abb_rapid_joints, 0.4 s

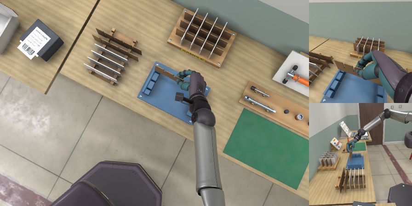R joints 31 81 64 86 -47 16 13, 624 240 123, -19 57 -80, 92 39 5, 0, tips 15 39 125, 24 54 125, 7 54 126, -10 41 62, -21 40 56. Torso joints 746. Camera 383 78 1389, 8 12 -99, 77 -64 -1
MoveAbsJ [30.8,80.5,64.4,85.5,-47.1,15.5,13.2], vmax, fine, tool0;
g_MoveTo 0.0;
Set_thumb [15.1,39.0,124.6];
Set_index [23.5,54.5,125.1];
Set_middle [6.7,53.5,125.8];
Set_ring [-9.5,40.8,61.6];
Set_little [-21.3,39.5,55.6];
Set_torso [745.9];

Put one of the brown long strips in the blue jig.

MoveAbsJ [30.9,82.4,65.1,84.8,-47.6,16.0,11.0], vmax, fine, tool0;
Set_thumb [16.0,43.1,123.4];
Set_index [23.0,52.7,124.6];
Set_middle [6.5,51.2,124.8];
Set_ring [-9.6,41.0,61.5];
Set_little [-20.9,39.5,56.3];
